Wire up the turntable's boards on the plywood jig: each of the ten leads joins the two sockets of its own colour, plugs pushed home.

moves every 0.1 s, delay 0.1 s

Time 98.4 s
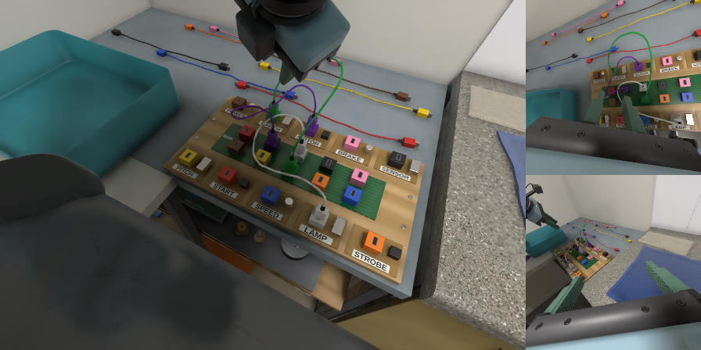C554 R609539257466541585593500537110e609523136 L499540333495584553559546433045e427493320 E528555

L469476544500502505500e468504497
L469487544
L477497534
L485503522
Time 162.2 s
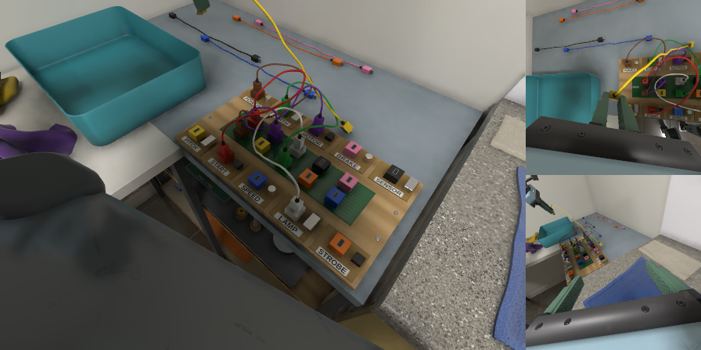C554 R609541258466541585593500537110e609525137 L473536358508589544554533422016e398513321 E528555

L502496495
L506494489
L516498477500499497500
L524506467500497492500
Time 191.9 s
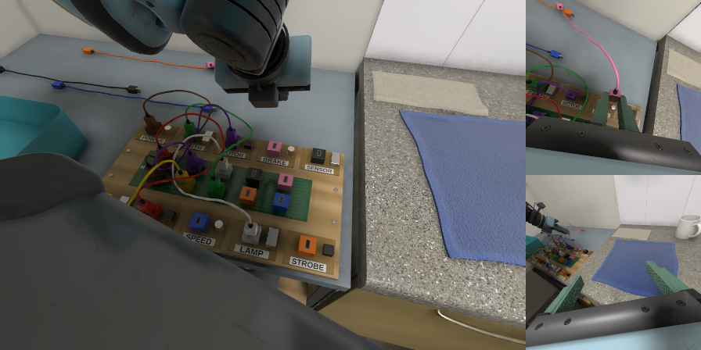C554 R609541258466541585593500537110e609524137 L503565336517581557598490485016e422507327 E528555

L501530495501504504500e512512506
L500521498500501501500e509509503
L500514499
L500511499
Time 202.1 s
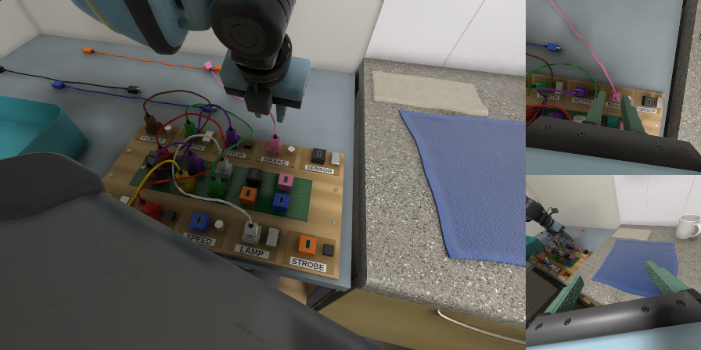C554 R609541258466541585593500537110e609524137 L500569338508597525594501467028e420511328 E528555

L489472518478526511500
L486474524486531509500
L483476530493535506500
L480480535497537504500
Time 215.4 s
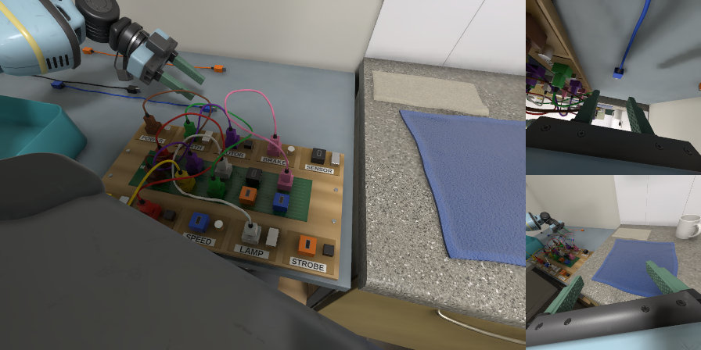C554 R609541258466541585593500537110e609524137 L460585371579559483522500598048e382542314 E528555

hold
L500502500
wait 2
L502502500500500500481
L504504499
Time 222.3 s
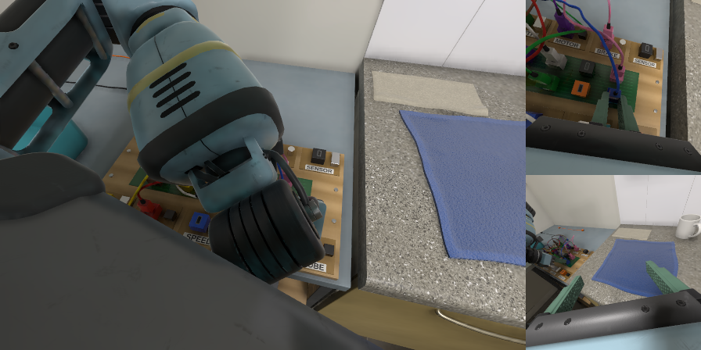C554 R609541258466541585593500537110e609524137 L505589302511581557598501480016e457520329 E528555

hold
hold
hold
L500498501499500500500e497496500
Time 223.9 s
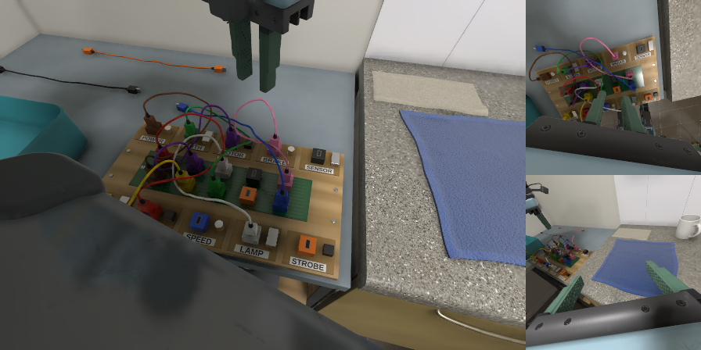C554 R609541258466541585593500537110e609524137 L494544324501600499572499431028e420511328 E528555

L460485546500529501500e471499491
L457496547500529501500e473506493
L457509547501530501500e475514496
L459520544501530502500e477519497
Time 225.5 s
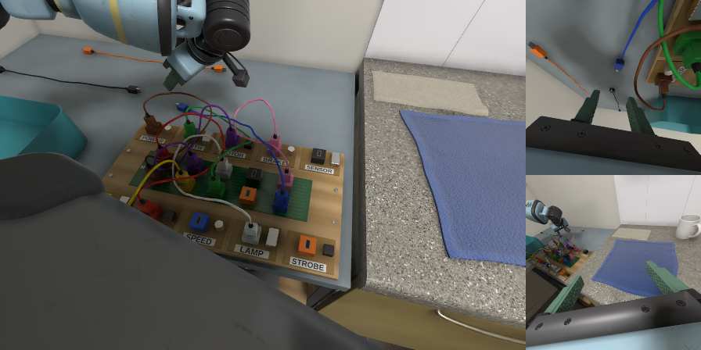C554 R609541258466541585593500537110e609524137 L450581370436568536451499413047e416520330 E528555

L500513500502500503500
L500510500501500502500
L500505501
hold
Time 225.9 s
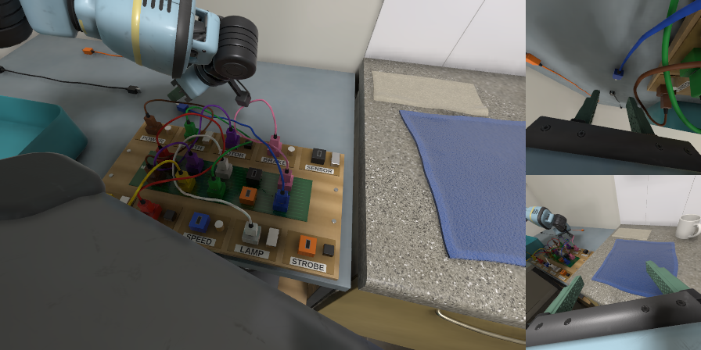C554 R609541258466541585593500537110e609524137 L450586370433564538451500413047e418522331 E528555

hold
hold
L499503500500500500481
L498507500
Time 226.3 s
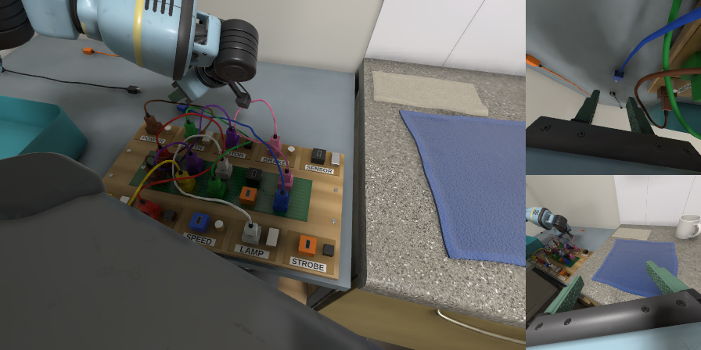C554 R609541258466541585593500537110e609524137 L450586370433564538450500413046e418522331 E528555

L497511500
L497512501
L496513501
L496513501
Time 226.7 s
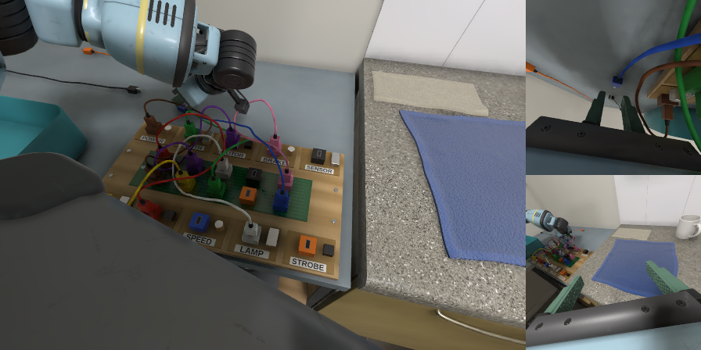C554 R609541258466541585593500537110e609524137 L449591370433564538451500413028e418524331 E528555

L497514501
L498513501
L499510500e504501502
L500505500e504499501
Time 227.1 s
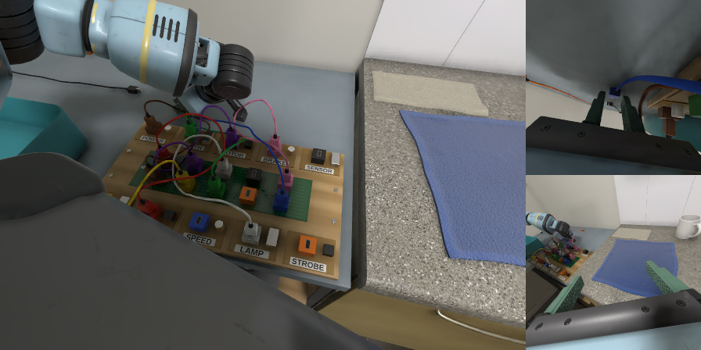C554 R609541258466541585593500537110e609524137 L447597371433564537451500413028e418527331 E528555

L501502500500500500500
hold
L500500500500500500471
hold
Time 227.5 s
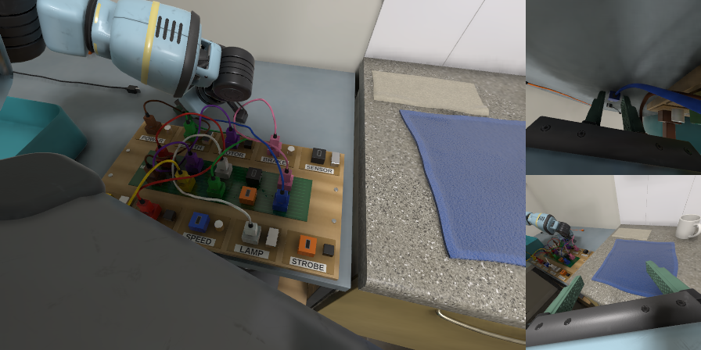C554 R609540258466541585593500537110e609524137 L447597371433564537451500413022e419527331 E528555

hold
hold
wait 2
L500486500498500496500
L501471499496499491500
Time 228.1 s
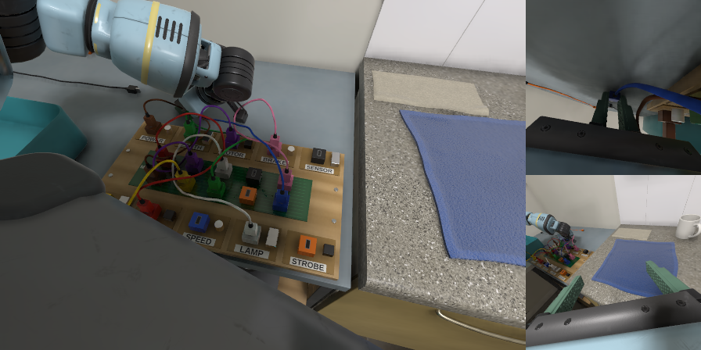C554 R609541258466541585593500537110e609524137 L447597371433564537451500413016e419527331 E528555

L502456497492497485500
L505447494489494479500
L509445491488488475500e476481487
L512449489489482474500e485483490
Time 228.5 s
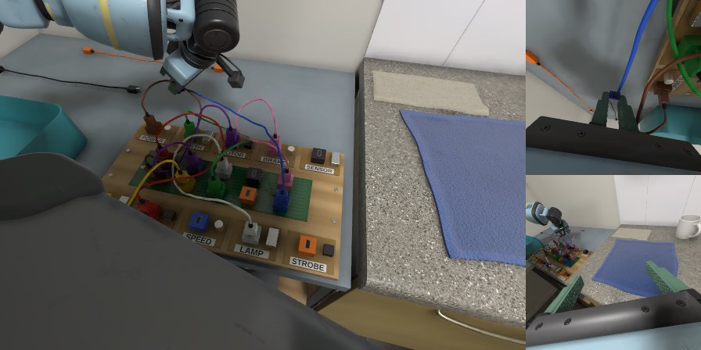C554 R609540258466541585593500537110e609524137 L450577369451584524457501410016e406518326 E528555

L516452486491478474500e487488491
L520456482494478474500e486492491
L524461479499479473500e484493490
L527465477504480473500
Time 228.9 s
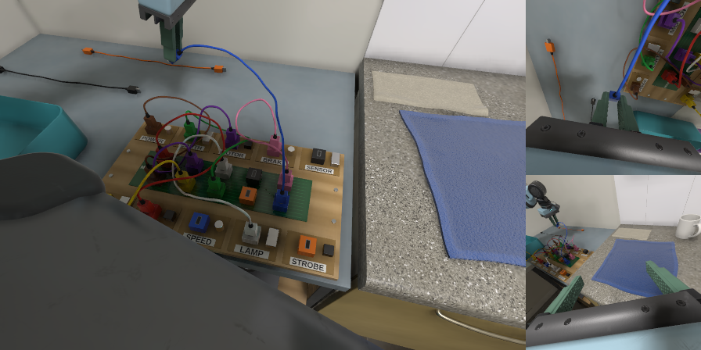C554 R609541258466541585593500538110e609524137 L456559363479598505483501401016e402515323 E528555

L533469472509478478500
L539472467513476483500
L544479463516474487500
L547486461517474490500
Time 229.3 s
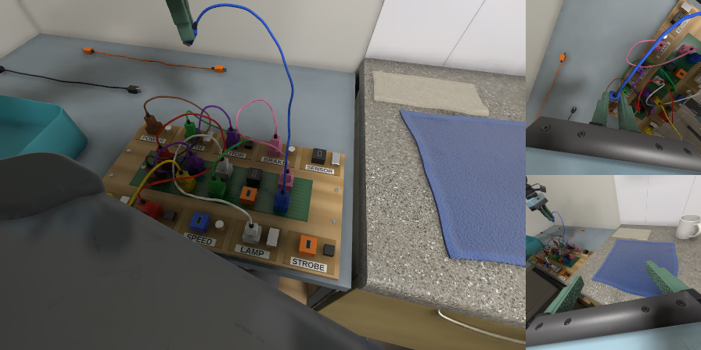C554 R609541258466541585593500537110e609524137 L473544350510598519524516404016e398510319 E528555

L547495461517474492500
L547503461518476493500
L543513464517481495500
L537520469514488496500
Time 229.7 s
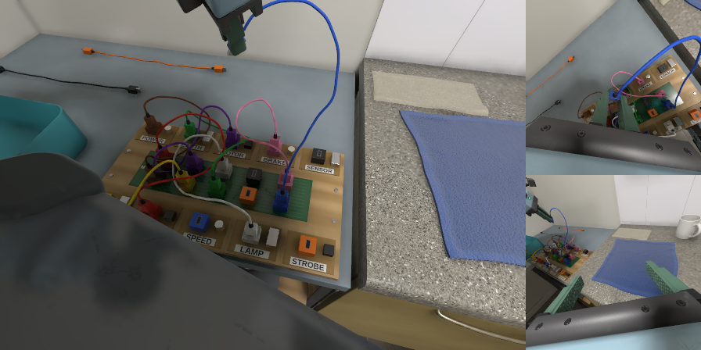C554 R609541258466541585593500537110e609524137 L493543333507588548558535426016e417499322 E528555

L525522479508494497500
L512518490503498499500
L504510497
L501504499
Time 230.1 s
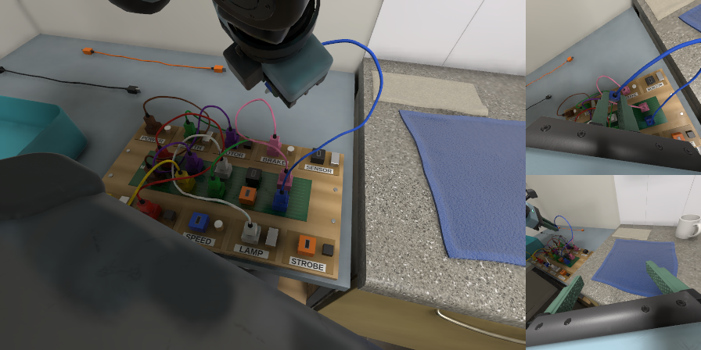C554 R609541258466541585593500537110e609524137 L501550326504582557564542436016e429497323 E528555

hold
hold
B499500501
B493503510
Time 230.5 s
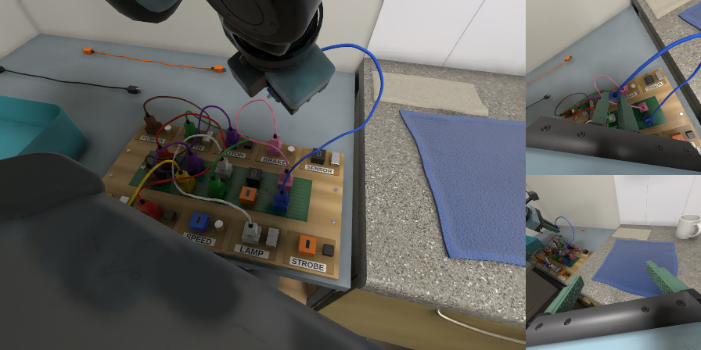C554 R609541258466541585593500537110e609524137 L502551325504582557564541435016e429498323 E528555

B481509527
B468515545
L495498498501501499500 B459519557
B456520562
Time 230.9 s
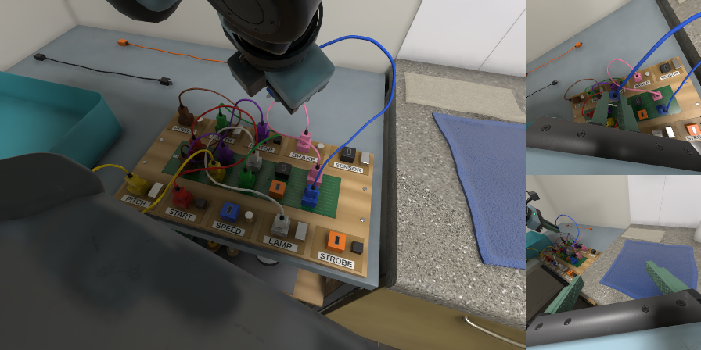C554 R609541258466541584593500538110e609524135 L502551325504582557564542436016e434498326 E528555

B458519559
B465516549
B477511533
B491504514
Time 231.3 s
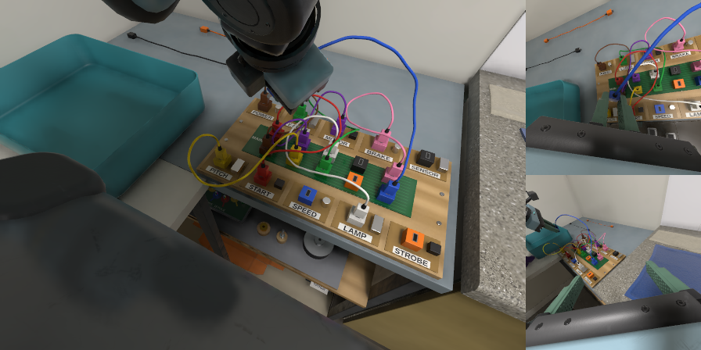C554 R609540258466541585593499537110e610525137 L502551325506582558564541435016e430498324 E528555

hold
hold
B499501501
hold
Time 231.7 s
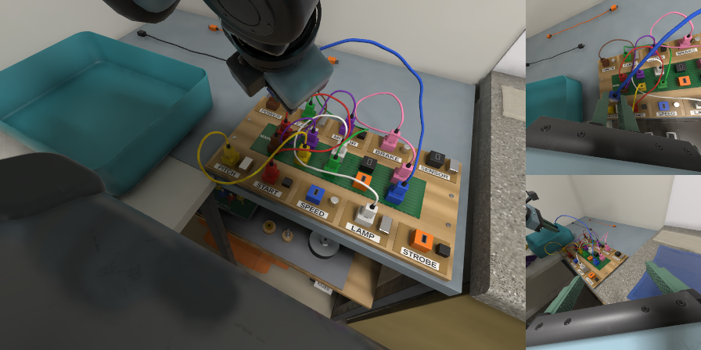C554 R609541258466541585593500538110e608524136 L502551325505582557564542435016e428498323 E528555

hold
hold
hold
hold
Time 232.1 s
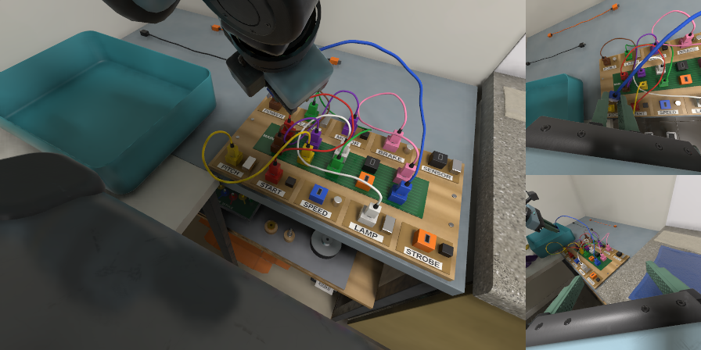C554 R609541258466541585593500537110e609524137 L502551325505582557564542435016e429498323 E528555

hold
hold
hold
L504494497498500500500
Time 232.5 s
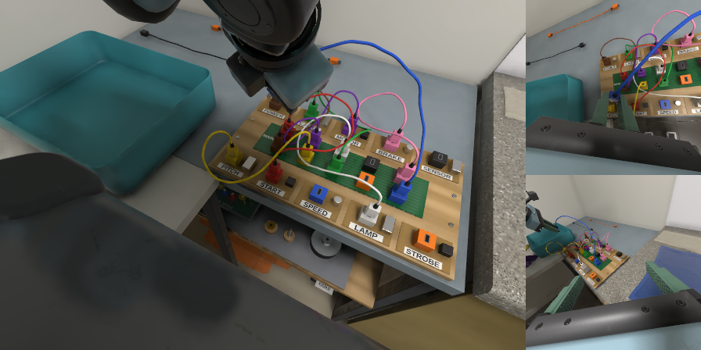C554 R609541258466541585593500537110e609524137 L502551325505582557564542435016e429498324 E528555

L508488493494500500500
L517481485484498501500
L527480478474495502500
L534494473469492500500
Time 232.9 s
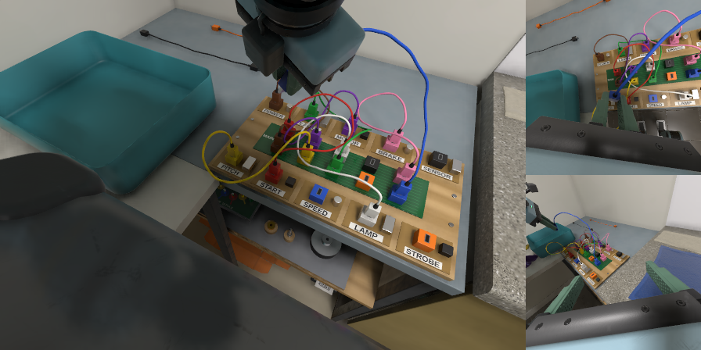C554 R609541258466541585593500537110e609524137 L507545321503590543565531431016e432496323 E528555

L534514473472489497500e528513506
L527535478486488489500e513515507
L519548485503488482500
L511554490517488480500
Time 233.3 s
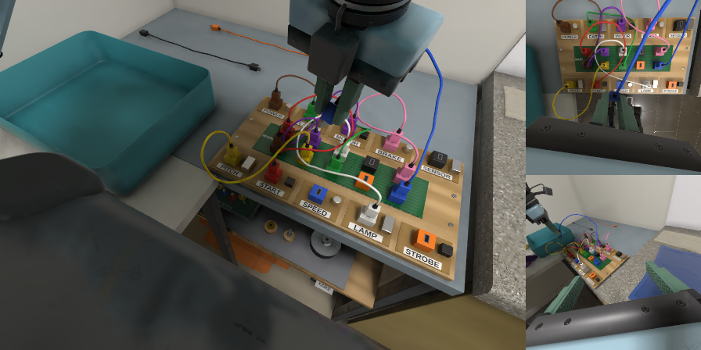C554 R609541258466541585593500537110e609524137 L521556310512598519579502439016e443502326 E528555

L507553493523488480500
L505544495521491483500
L503534497516494488500
L501525498511497493500
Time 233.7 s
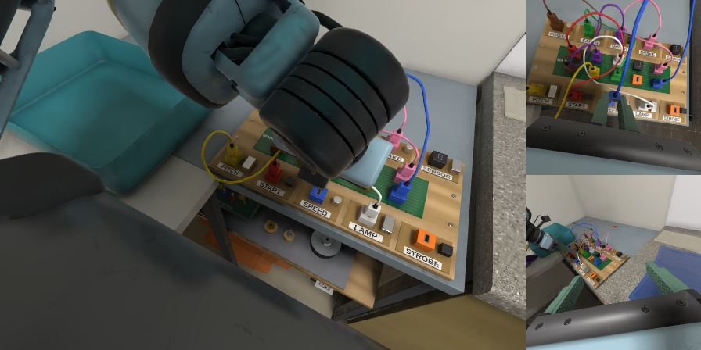C554 R609541258466541585593500537110e609524137 L523575308527583549587500451016e451506327 E528555

L500519499507499495500e514507500
L500513500504500497500
L500509500503500498500
L500505499
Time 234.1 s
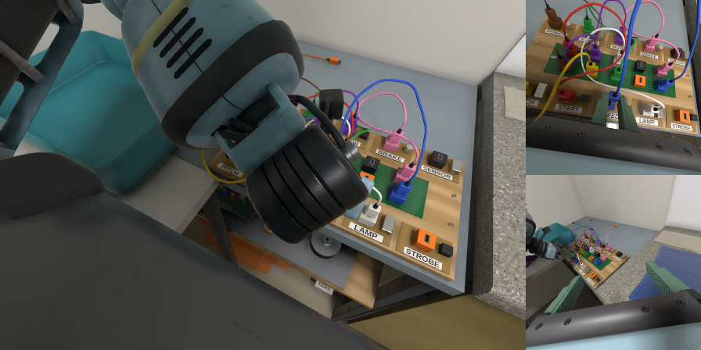C554 R609541258466541585593500537110e609524137 L523581308531578555588499452016e455508326 E528555

hold
hold
hold
L499502500
L498505499500499500500
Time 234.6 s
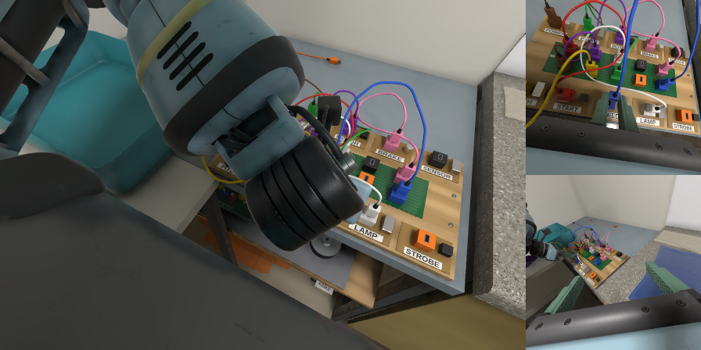C554 R609541258466541585593500537110e609524137 L523583308531577556588499452016e456510327 E528555

L497508498
L497509498499498500500
L498509499
L499509500
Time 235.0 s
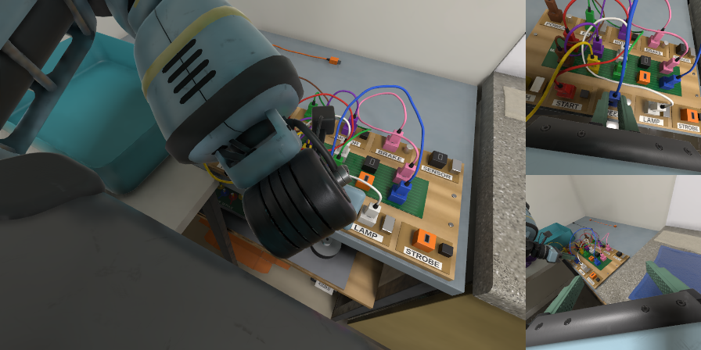C554 R609541258466541585593500537110e609524137 L522586307530577556589499454016e457512327 E528555

L500510500499500501500
L499513500
L500515500498500502500
L500515500e502504502
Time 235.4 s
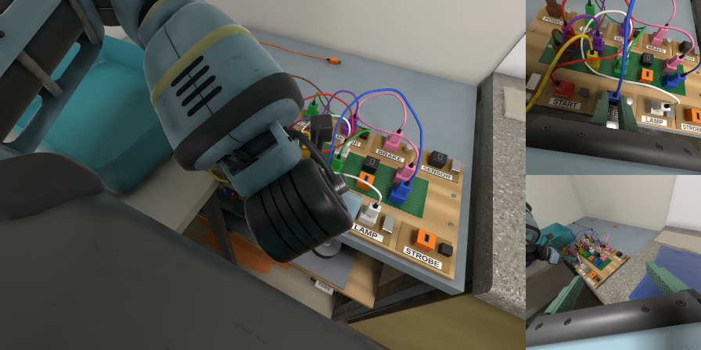C554 R609541258466541585593500537110e609524137 L522589307530577556589499454017e458514328 E528555

L499513500497500502500
hold
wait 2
L500509500498501501500
L500505500499501501500
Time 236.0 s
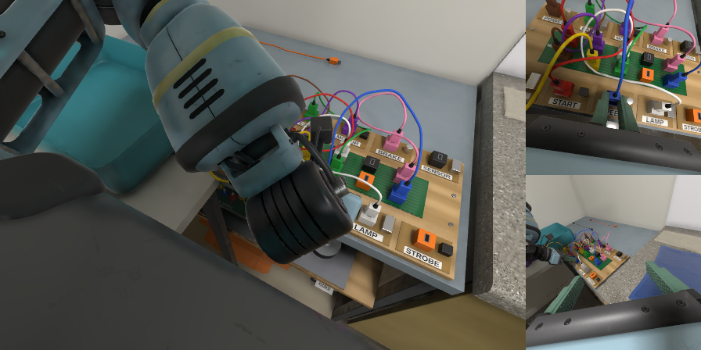C554 R609541258466541585593500537110e609525137 L522589308530577557589499454016e459514328 E528555

L499503500
L499502500499500501512
L500501500
L500501500
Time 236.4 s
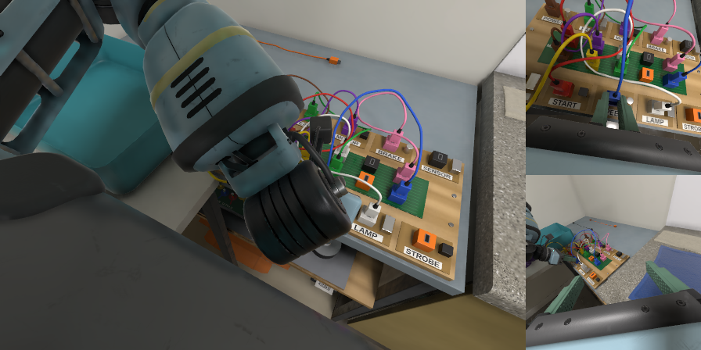C554 R609541258466541585593500537110e609524137 L522589307530577556589499454019e459514327 E528555

hold
L500498500
L500490502497500502500
L499480504493500504500
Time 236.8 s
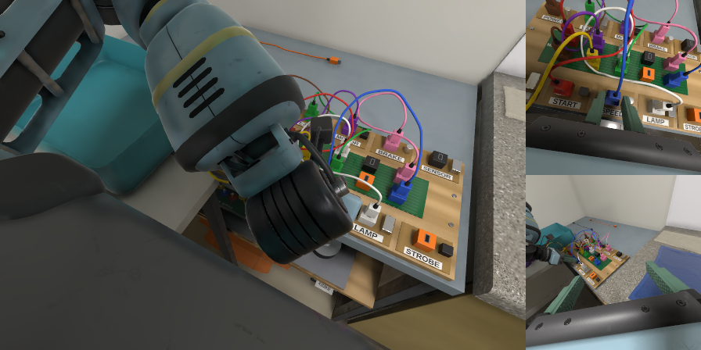C554 R609541258466541585593500537110e609524137 L522589307529578556589500454028e459514327 E528555

L497467509486496508500
L496457513479492511500
L495452516475487511500e474482497
L493454518473483509500e480489498
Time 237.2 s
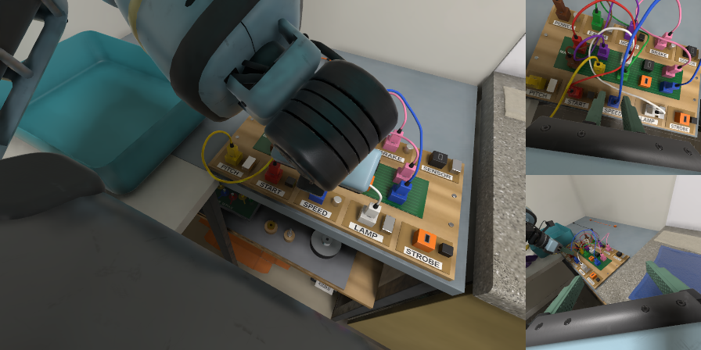C554 R609541258466541585593500537110e609524137 L521573311515592537592500461028e446505327 E528555

L491456520473482503500e478498501
L489458523476482496519e472504503
L487458527484481487500e459503501
L486459531493480479500e449503498
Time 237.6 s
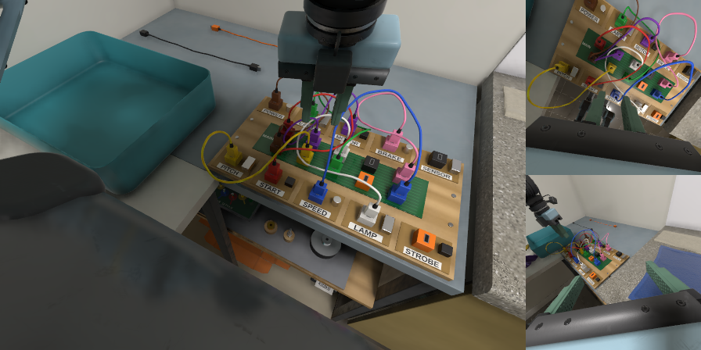C554 R609541258466541585593500537110e609524137 L517553321511599504599490488042e433505327 E528555

L484460535499478474500e444506495
L483464538503479474500e446508492
L482472540505482476500
L482482539506486478500
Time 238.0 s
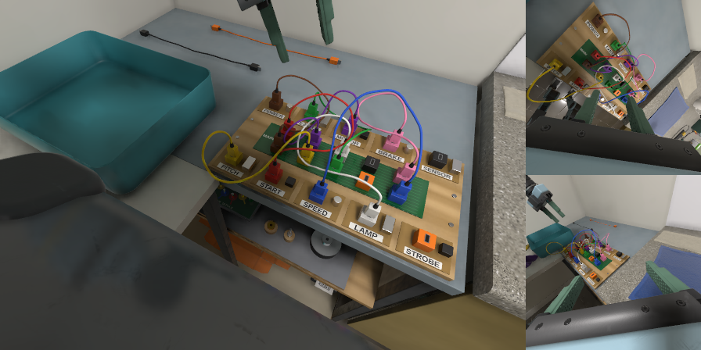C554 R609541258466541585593500537110e609524137 L510537336544589512587454518047e410509324 E528555

L486497529505492485500
L492506517503497493500
L498507507
hold
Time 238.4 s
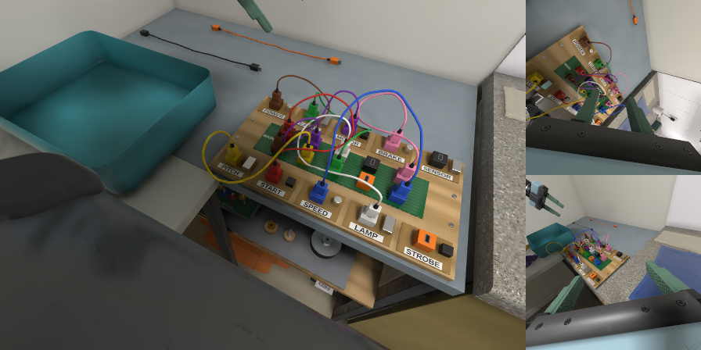C554 R609541258466541585593500537110e609524137 L505535347558579522575438523047e401514323 E528555

hold
hold
B501500500
B510500500
B525501499
